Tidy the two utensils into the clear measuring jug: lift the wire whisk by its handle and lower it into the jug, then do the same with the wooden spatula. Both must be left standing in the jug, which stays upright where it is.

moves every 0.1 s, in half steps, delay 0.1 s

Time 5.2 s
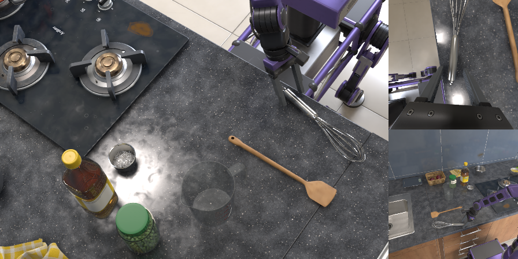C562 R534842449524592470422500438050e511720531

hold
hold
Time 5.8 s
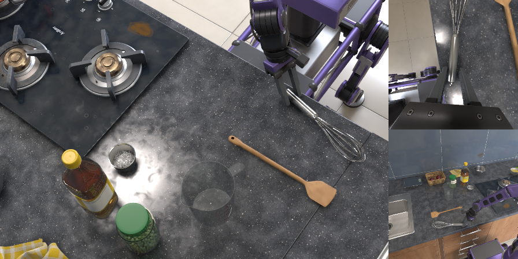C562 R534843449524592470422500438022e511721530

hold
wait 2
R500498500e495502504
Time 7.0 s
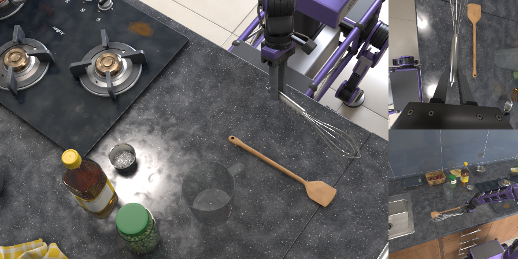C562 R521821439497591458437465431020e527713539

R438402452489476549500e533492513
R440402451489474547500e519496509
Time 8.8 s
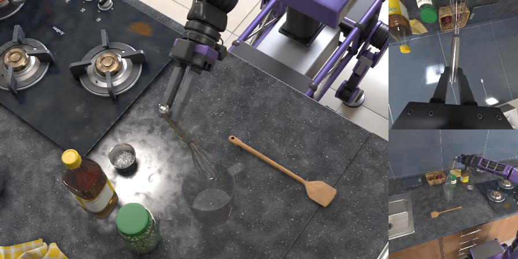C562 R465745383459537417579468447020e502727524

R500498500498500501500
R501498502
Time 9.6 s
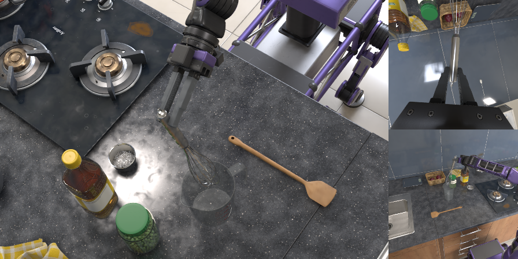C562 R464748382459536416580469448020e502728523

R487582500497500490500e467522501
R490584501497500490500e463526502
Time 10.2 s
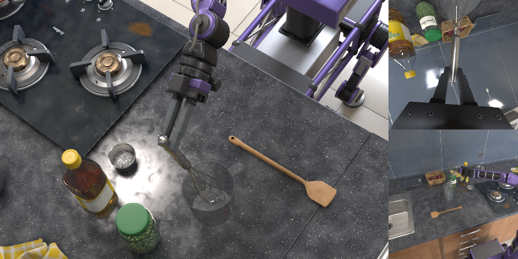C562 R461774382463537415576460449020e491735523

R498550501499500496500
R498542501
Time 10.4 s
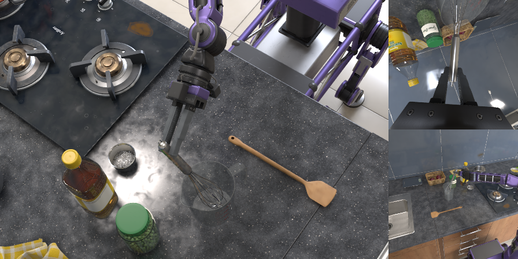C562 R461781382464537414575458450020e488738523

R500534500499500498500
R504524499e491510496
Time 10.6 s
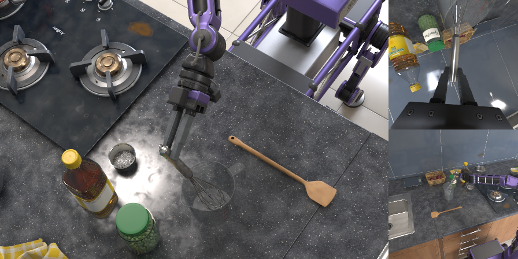C562 R461785382464537414575457450020e485741523

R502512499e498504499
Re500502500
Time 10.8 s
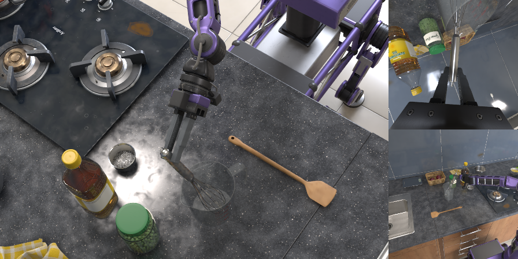C562 R461788382464537414575456450020e484743523

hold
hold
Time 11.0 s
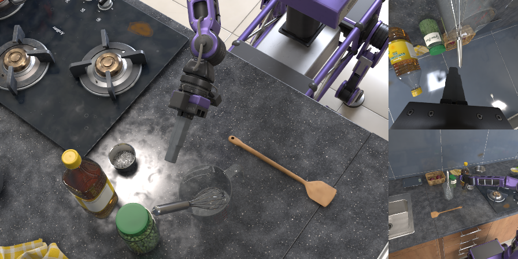C562 R461789382464537414575456450000e484743522

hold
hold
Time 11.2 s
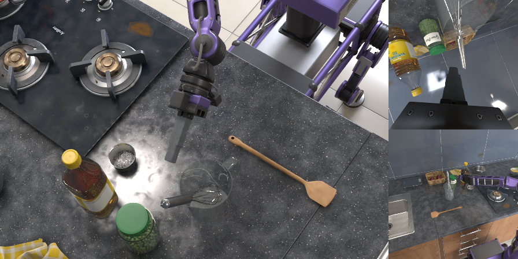C562 R461789382464537414575456450000e484743522

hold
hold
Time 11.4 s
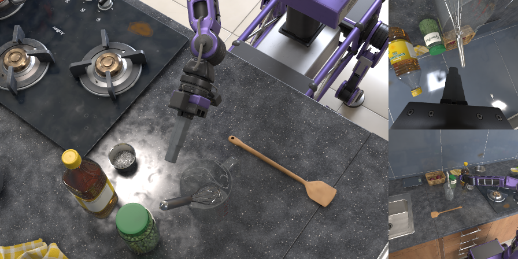C562 R461789382464537414575456450000e484743522

R508508512504506491540
R516516525507512481540
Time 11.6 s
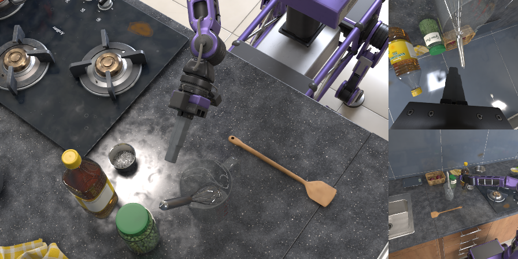C562 R461789382464537414575456450000e484743522

R524524539509518472540
R529534548512522463535
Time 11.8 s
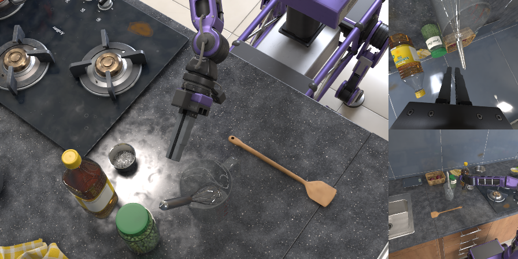C562 R463790385463541417569453446015e485741523

R534538551517526458500
R536542550520528455500
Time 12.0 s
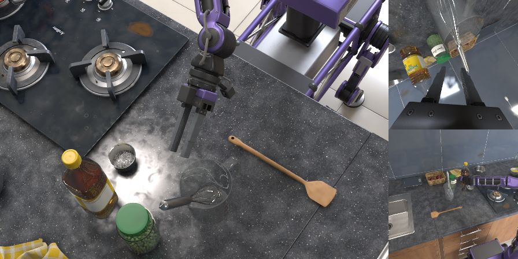C562 R466793390463549421558446439044e487739525

R536542546522528454500
R534542544521528452500
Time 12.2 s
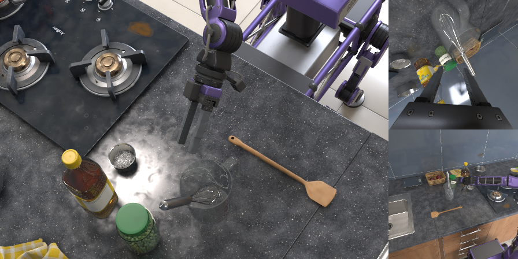C562 R470798395464561429542443430050e488737526

R536542537521528452500
R535542534521528452500
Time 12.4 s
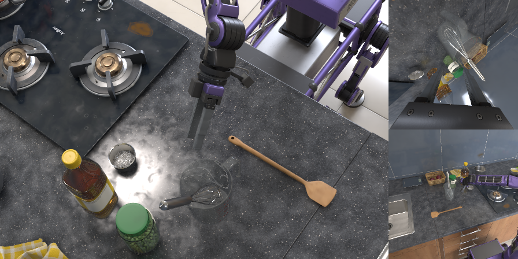C562 R473802400469572438524443422050e487738526

R536542531522526454500
R536540531520526455500
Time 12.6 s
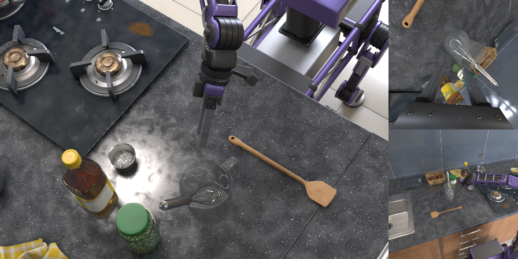C562 R477806404476581447505447416050e486740524

R538542530519528453500
R538542529519528453500
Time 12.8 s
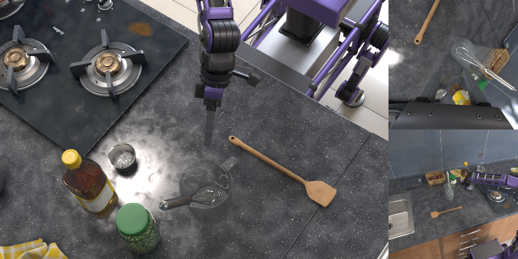C562 R481811407486588455488454412050e484743523

R538544529520526455500
R540546530520526455500
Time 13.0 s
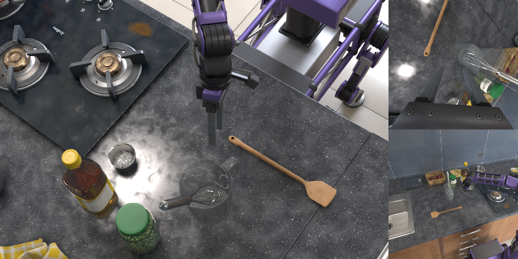C562 R486815410497593463471464411050e482746522

R538544530520524455500
R536540529517524459500
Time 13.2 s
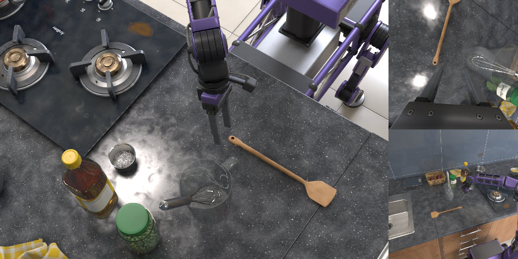C562 R490820414510595470458476413050e479750521

R528534525516520468500
R522526519512514476500
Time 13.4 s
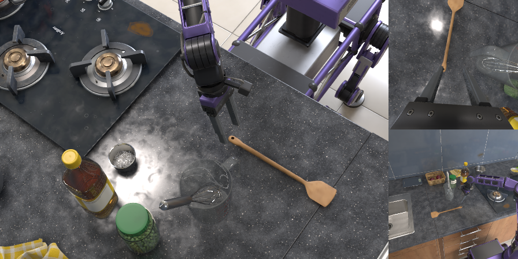C562 R494824417522594474447489416050e476754521

R511514509
R504504505501502496500
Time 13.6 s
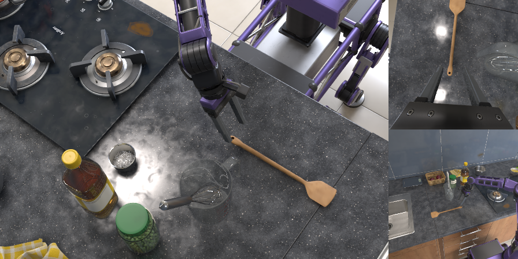C562 R497827419529593477442498419050e475756521

hold
hold
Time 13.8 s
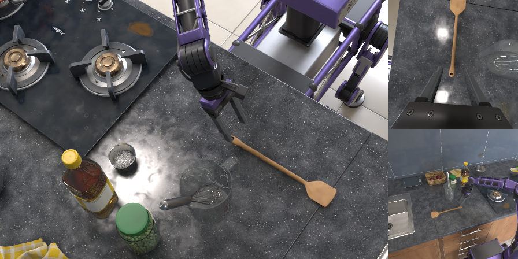C562 R497828419530593477441500419050e474757521

R505518494
R508534491
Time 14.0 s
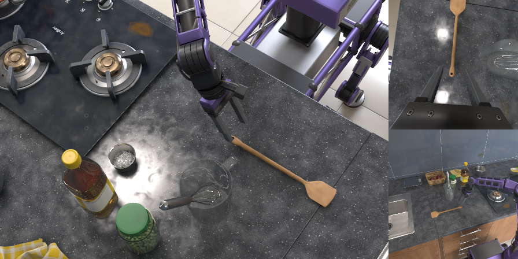C562 R497828420531592477441500419050e474757521

R514548490
R516552489
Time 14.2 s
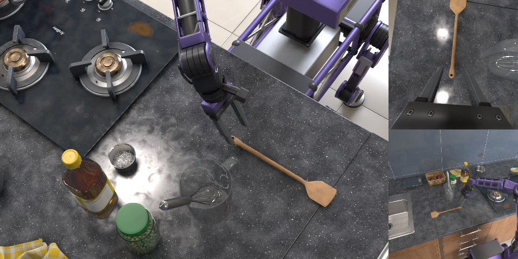C562 R498832419531592478441500419050e474758520

R515548487
R512540490
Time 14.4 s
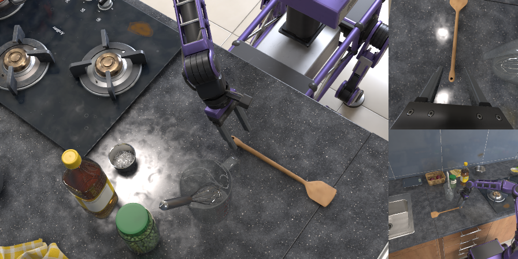C562 R500837418531592478441500419050e474760518

R508528493
R507522494
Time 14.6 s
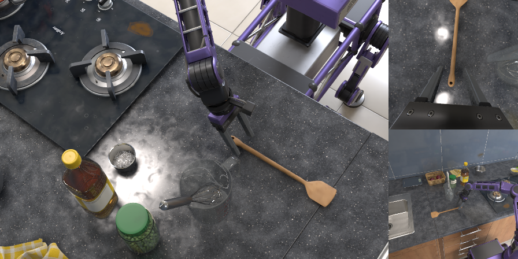C562 R501842416531593478441500419050e474762516

R505514496
hold
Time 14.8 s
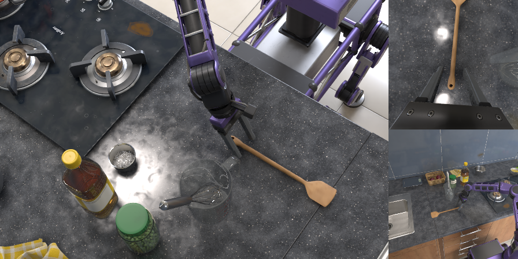C562 R502844416531593478441500419050e474763515

hold
hold
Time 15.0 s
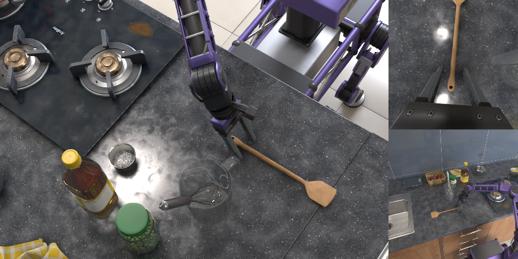C562 R502845416531593478441500419050e474763515

R500500500500500500494
hold
R500502500500500500494
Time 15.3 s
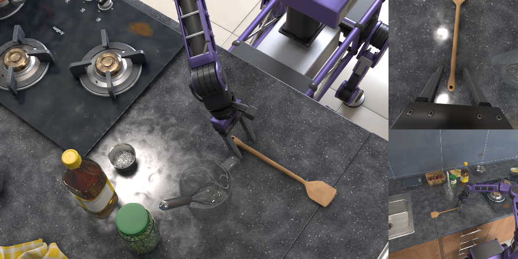C562 R502845416531593478441500419047e474763515

R500502500500500500494
R500500500500500500494
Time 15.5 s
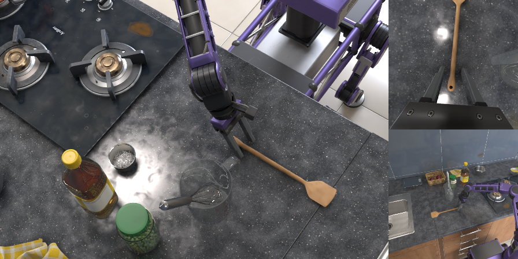C562 R502845416531593478441500419041e474763515

R498500499500500500494
R499500498500500500494
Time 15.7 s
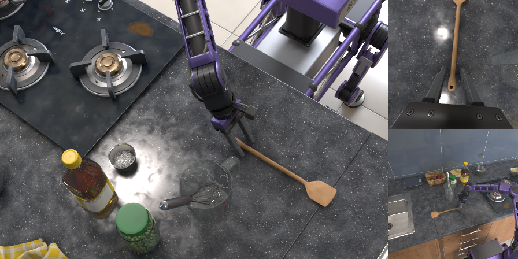C562 R502845416531593478441500419035e474763515

R500500500500500500494
R500500500500500500494
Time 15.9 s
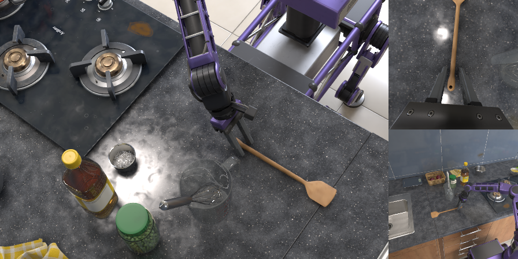C562 R502845416531593478441500419029e474763515

R500498500500498500494
R499484498497492505494
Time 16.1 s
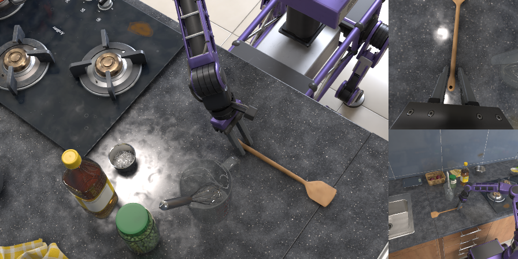C562 R502845416531593478441500419023e474763515

R496466495496482507494
R495444491493472512494
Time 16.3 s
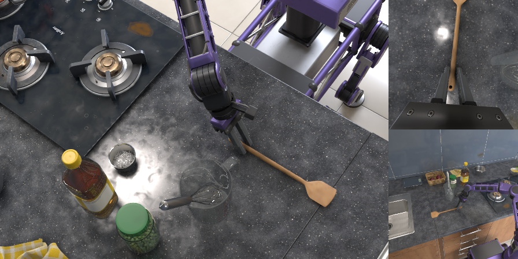C562 R502844415530593478443499418017e474763515

R494426487490464515495
R497406482485456519497
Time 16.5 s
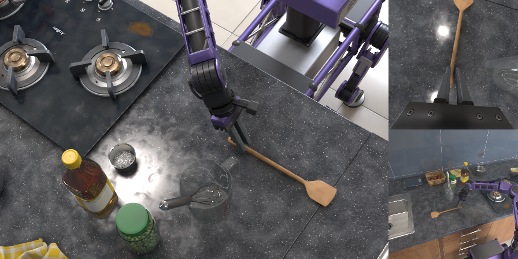C562 R501838415529593479452495412011e475761515

R496400478483454520497
R496394472482452518500e517484489
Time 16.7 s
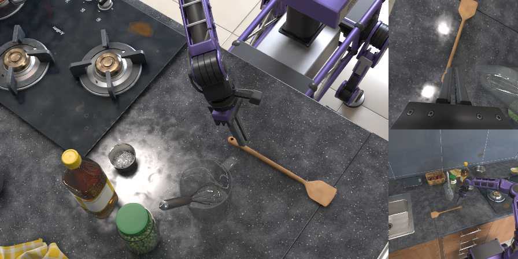C562 R501828413526594478467487406007e477758514

R497390468480452516500e516490485
R496390466477454515500
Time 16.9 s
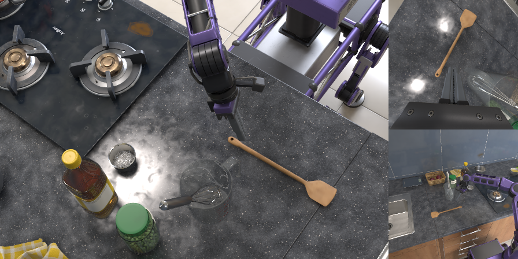C562 R500817410524594475485478403000e479756513

R498390463475454514500
R494390460472454512500
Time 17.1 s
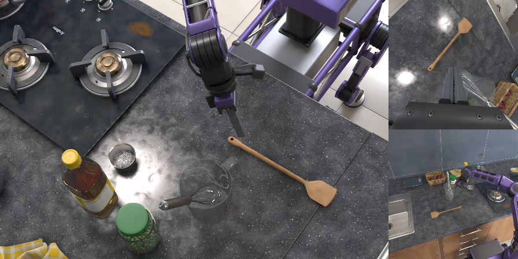C562 R500805406523593472504470405000e481755512

R491392457470456511500
R490396457465458510500
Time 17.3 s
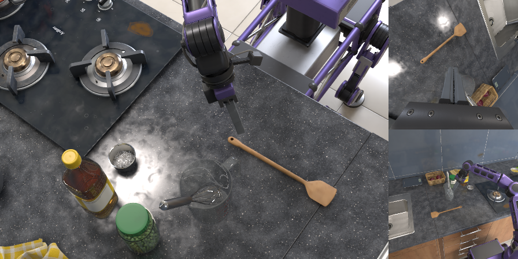C562 R499793401525591466521461410000e483754509

R490404457463460509500
R486412460460462507500
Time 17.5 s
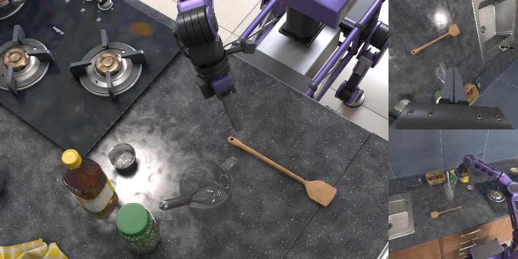C562 R498782397527587460536452420000e486754506

R484420461459464508500
R479428464455468509500
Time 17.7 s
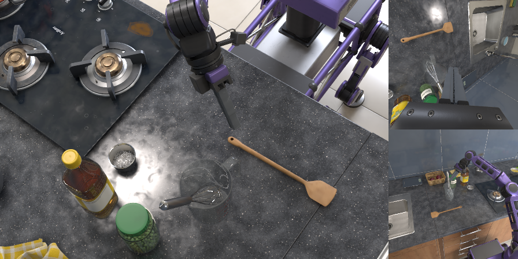C562 R496772392532582452548442434000e487754503

R478434467453470510500
R473442472453472512500
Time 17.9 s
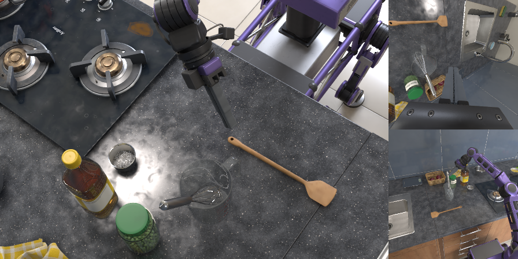C562 R494764388536574443558435451000e488755502

R474450476454474514500
R473458481453476518500
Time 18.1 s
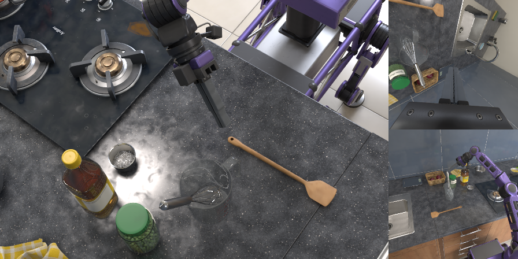C562 R492758385540565435565430469000e487756502

R472462483454478520500
R475468485455480524500
